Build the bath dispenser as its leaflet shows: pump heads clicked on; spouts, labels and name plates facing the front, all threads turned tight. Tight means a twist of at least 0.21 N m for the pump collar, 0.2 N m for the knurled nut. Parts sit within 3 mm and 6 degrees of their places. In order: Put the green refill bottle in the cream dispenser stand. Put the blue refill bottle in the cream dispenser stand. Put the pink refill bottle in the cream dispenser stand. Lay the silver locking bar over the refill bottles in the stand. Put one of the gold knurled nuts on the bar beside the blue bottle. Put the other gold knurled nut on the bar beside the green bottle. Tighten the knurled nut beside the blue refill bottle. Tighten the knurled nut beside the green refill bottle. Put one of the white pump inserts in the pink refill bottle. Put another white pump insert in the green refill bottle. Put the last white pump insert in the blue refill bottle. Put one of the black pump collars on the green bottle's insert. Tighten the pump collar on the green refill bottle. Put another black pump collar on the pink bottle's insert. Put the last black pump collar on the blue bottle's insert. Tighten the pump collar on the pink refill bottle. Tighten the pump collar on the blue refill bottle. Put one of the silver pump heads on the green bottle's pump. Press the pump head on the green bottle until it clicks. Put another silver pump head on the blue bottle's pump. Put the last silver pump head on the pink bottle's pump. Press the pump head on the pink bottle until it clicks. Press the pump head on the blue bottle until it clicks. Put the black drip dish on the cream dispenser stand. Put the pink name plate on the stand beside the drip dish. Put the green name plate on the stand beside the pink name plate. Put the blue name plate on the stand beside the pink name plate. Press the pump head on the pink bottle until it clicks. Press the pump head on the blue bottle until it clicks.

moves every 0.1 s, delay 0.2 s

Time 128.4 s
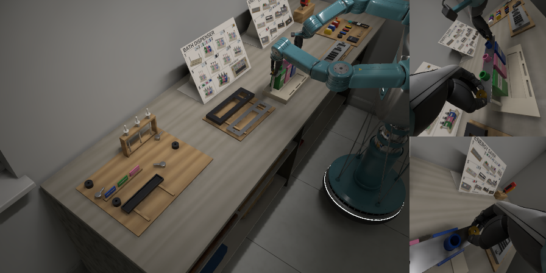C546 R625745655500600500503500600018t516530624i524564626m506563625e688682662 L587745605500600500500500400017t515469624i525436625m506437625e632698528

R500500500500482500500t500499500i500502500m500502500 L500500500499468500500t500501500i500498500m500498500e499492475
R501500500500474500500t500498499i500502499m500502499 L501500499500460500500t501501500i500498500m500498500
R500500500499467500500t500497499i500504499m500504499 L501500500501459500500t501502500i500497500m500498500
R500500500499461500500t500497500 L500500500501459500500m499498500
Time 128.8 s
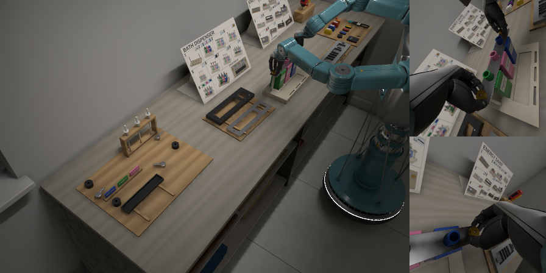C546 R625745655500600500484500599022t515528624i525566626m506565625e690681665 L587745605500600499530499405022t514471624i525434625m506435625e631696523

R501500500500456500500m500503500 L500500501500455500500i500499500m499499499
R501500501500452500500m500500501 L500500501500450500500
R501501501499448500500i499500500m501500501 L500499502500447500500t500501500m501500500
R501501501499446500500 L500499501500445500500i499500500
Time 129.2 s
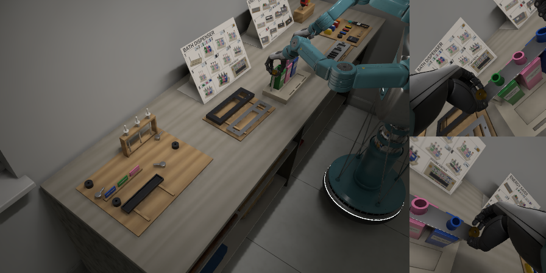C546 R625745655500600501431500572029t515525624i525569625m506569624e698678677 L588745605500600499581499441026t515473624i525432625m505432625e631692521

R500500501499449500500i499499500 L500499501500448501500m501500501
R500500501499456500500e515502513 L500500500500455501500t500501500
R499500501499461500500 L500501500500460500500m501499500
R499499500500471500500 L501501500499470499500e511499532
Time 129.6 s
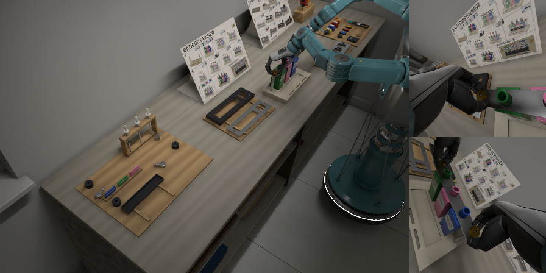C546 R625745655501600500400501505029t515525624i524569625m507568625e710678689 L588745606500600500599500513027t515474624i524432625m506432625e632692535

R499500501500486501500 L501500500499486500500
R500500500
L500500500500500500500
hold
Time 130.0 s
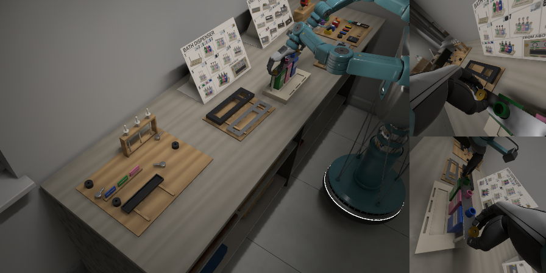C546 R625745656500600500404500472029t515525624i524568625m507568625e713680691 L588745606500600500589500546027t515474624i524432625m507431625e636692548

hold
R500500500500501500500t500505500i500496500m500495500 L500500500500501500500t500496500i500505500m500505500
R500500500500502500500 L500500500500502500500
R500500500500503500500i500496500m500495500 L500500500500503500500i500505500m500505500
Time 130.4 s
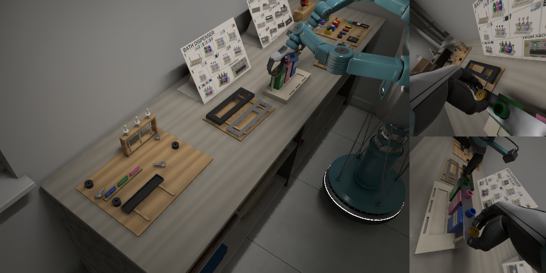C546 R625745656500600500404500472029t515525624i524568625m507568625e713680691 L588745606500600500589500546027t515474624i524432625m507431625e636692548

R500500500500505499500i500495500m500500499 L500500500500506500500t500501500i500501500m500501500
R500501500500516499500t501501500i500499500m500498499 L500500500500518500500t501491498i499505499m499505498
R501501500500529500500t501511497i499496499m499494498e496494496 L500501500500532500500t502480494i498510497m499509496
R501500500500538500500t502517495i499494497m499491497 L500501499500541499500t503474491i498513496m499512495
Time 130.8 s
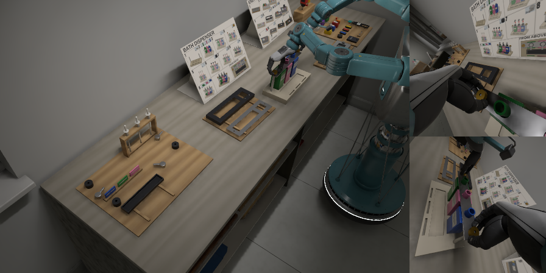C546 R625745655501600500402501480022t514528625i524564626m507565625e712680691 L588745606500600500592500538022t515472624i524435626m507435626e635692547

R500500500500545500500t502518494i498491497m499490497 L500500499500548499500t502481494i499510497m500508497e492498456
R499500500501548500500t503519494i498489497m500489496 L500500500501552499500t502479492i498512496m500509496
R499499500501549500500t503520493i498488497 L500500500501553500500
R499499500500547500500t503524491i498487496m500488495 L501500500500551500500t501481493i498511496e500500474
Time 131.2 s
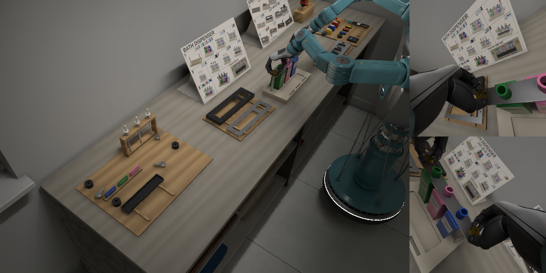C546 R625745655501600500407501537018t515531624i524564625m506563625e708677687 L588745605500600499597500476018t516470624i524436626m506437625e631692531

R500500500500544500500t503526490i498487495 L500500500500547500500t501479492i498512495
R500500500500541500500 L500500500500544500500t501476491i498514495m500511495
R500500500500539500500 L500500501500542500500
R500499500500538500500 L500500501500542500500
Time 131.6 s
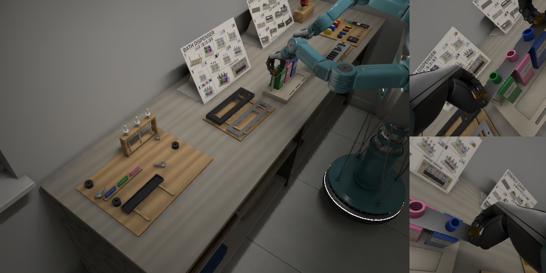C546 R625745655501600500450500586018t515531624i524563625m506563625e697678676 L588745605500600500557500418018t515469623i523436625m506437624e631693520

R500499500500536500500 L500500500500540500500
R500500500500523500500 L501500500501526500500
hold
hold
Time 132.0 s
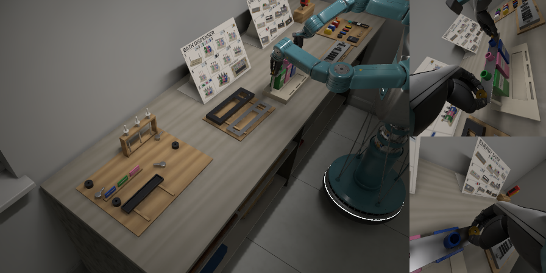C546 R625745655500600499501501600018t514531624i524563625m506563625e689681663 L587745605500600500504500400017t515469623i523436625m506437624e631697526

L501499501499500500500
hold
hold
R500499500500499500500t503520493i498490497m500491496 L501500500500499500500t502481494i499510497m500508497
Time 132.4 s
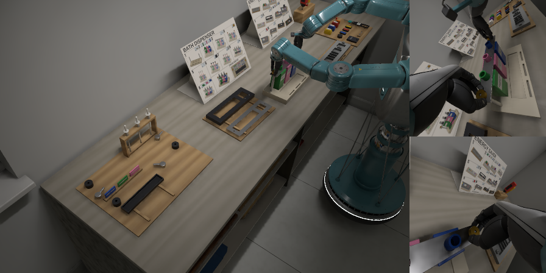C546 R625745655500600500503500600017t514531624i524563625m506563625e688682662 L587745605500600500500500400017t514469623i523436625m506437624e632697528

R500499500500496500500t501507498i499497499m500497499 L501500500500495500500t500494498i500503499m500503499
R500499500500489500500t500499500i500501500m500501500 L501499500499482501500t500501500i500499500m500499500e498493482
R500500500500481500500t500499500i500501500m500501500 L501500500499468501500t500501500i500498500m500499500
R501500500500474500500t500498500i500501500m500502500 L501500500500461500500t501501500i499498500m500498500
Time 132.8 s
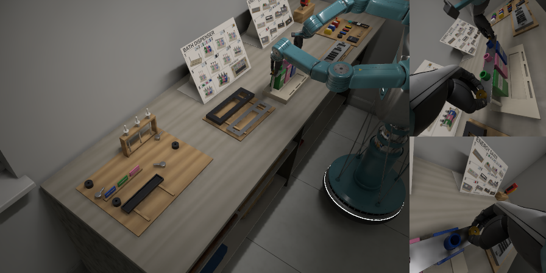C546 R625745655501600500499500600019t515530624i524564625m506564625e688682662 L587745605501600500506500400019t514470624i524436625m507437625e632697528

R500500500500466500500t500498500i500502500m500502500 L501500500501459500500t501501500i500498500
R500500500500461500500t499497500i500503500m500503500 L501500500501458500500m500499499e500502497
R501500500499456500500i500502500 L501500500500455500500t500501500i500499500
R501500501499451500500i500499500 L500500500500450500500
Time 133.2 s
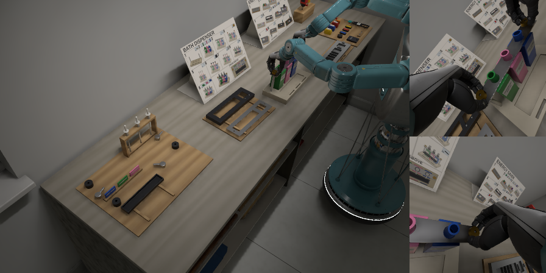C546 R625745655501600500457500590024t515527624i524566625m506566625e693679671 L588745605500600499558500419024t514472624i523433625m507433625e631692520

R501500501499448500500t500499500i500499500 L499499501500447500500
R501500501499446500500t501499500i499500500 L499500501500445500500m500501500
R500500501499450500500i500501500e523498520 L499500501500449501500
R500500501499457500500t501500500 L500500501499456501500t500501500
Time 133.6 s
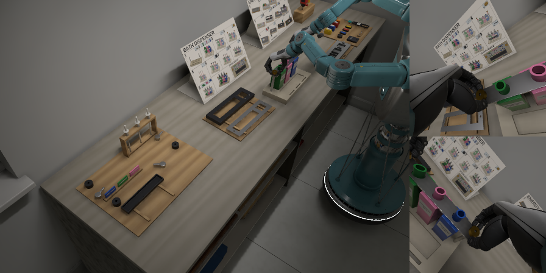C546 R625745655501600500408501539027t514526624i524567625m506568625e705677684 L588745605501600500598499478025t514473624i523432625m507433624e631694527

R499499501499463501500 L500500500499462500500m500499501e511496540
R499500500499472501500 L501500500500472500500
R499500501500486501500 L501499500500486500500t501501500
Lm500499500
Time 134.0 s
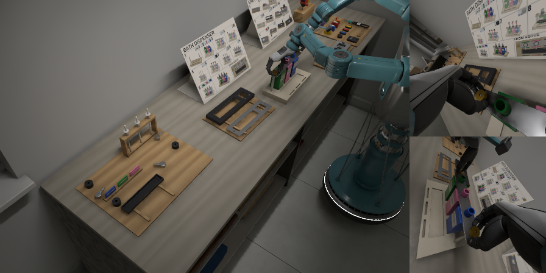C546 R625745655500600500402500479028t515525624i524568625m506568625e712678690 L588745606500600500592500539026t514473624i523433625m507433625e635694544

hold
Li500499500
Rt500505500i500495500m500495500 Lt500497500i501504500m500504500
R500500500500502499500 L500500500500502500500
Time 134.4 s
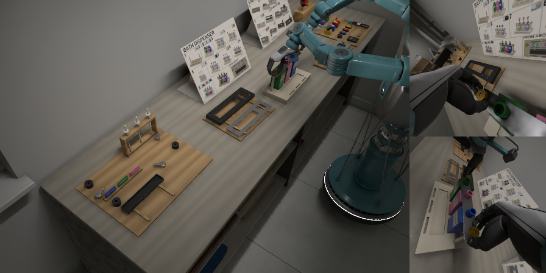C546 R625745656500600500404500472028t515525624i524568625m506568625e713680691 L588745606500600500589500546027t515474624i523433625m507432625e636694548

R500500500500503500500m500495500 L499500500500503500500i500504500m500504500
R500500500500503500500t500499500i500499500m500499499 L500500500500503500500t500497501i500499500m500499500
R501500500500510500500t501510498i499496499m500495498 L501500501500511500500t500497500i499502500m500502500
R501500500500523500500t502521493i498490497m500490495 L500500500500525500500t501487496i499507498m499507497
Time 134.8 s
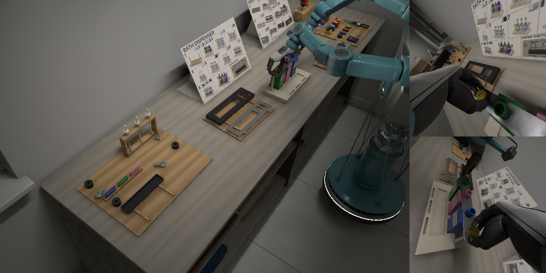C546 R625745656500600500403500475021t515528624i524564625m506565626e712679691 L587745606500600500590500543022t515472624i524435625m507435625e636694548

R500500499500532500500t503528489i497486495m499486494 L500501499500535500500t502478492i498513496m499513495
R500500499500539500500t504525490 L500500499500543500500t502475490i498513495m499513494e491497458
R500500499500546500500t504525490i498485495m499486494 L500500499500549499500t501475490i498514496m500513495
R499500500500549500500i498485495 L500500499500553499500i498513496
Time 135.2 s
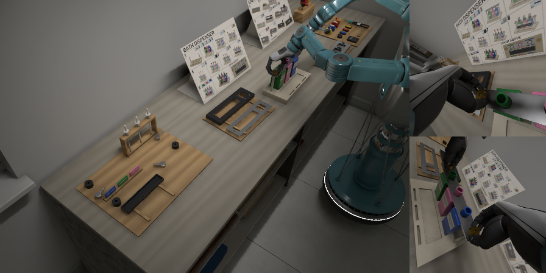C546 R625745655500600500400500510017t514532624i524564625m506564625e711676689 L588745606500600500600500506018t516469624i524437625m506436625e633694538

R499500500500549500500 L500500499501553500500
R499499500500546500500m500487495 L500500499501550500500m499514495e500498477
R499499500500542500500 L499500499500546500500
R500500500500540500500 L499500499500543500500
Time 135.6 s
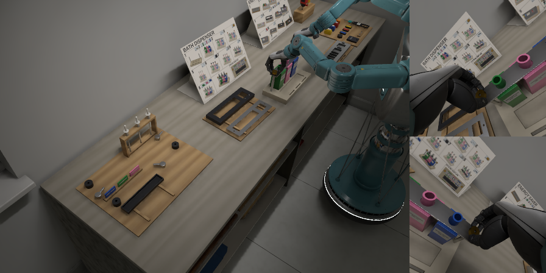C546 R625745655500600500430500571017t515531624i525563625m506563625e702676680 L588745606500600500576500435017t516468623i524437625m507436625e631694522

R500500500500539499500 L499500499500542499500
R499500500500539499500 L498500500500542499500
R500500500500531500500 L499500500501534499500
R500500500500516500500 L500500500501518500500
